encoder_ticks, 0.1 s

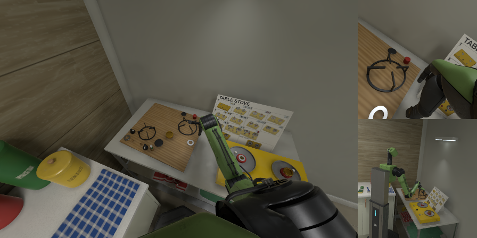R joints 10 19 108 -87 39, 520 -300 974, 4 6 -100, 81 -58 0, 45, tips 15 6 124, 15 88 126, 6 43 74, -10 40 66. Torso joints 830. Base. Head -18 48. Camera 125 -25 1583, 64 -21 -74, -31 -95 0
2163,2268,3281,1062,2493,45,15,6,124,15,88,126,6,43,74,-10,40,66,830,0,0,2048,1843,2594

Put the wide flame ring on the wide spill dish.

2186,2212,3266,1083,2372,45,15,6,124,15,88,126,6,43,74,-10,40,66,830,0,0,2048,1843,2594
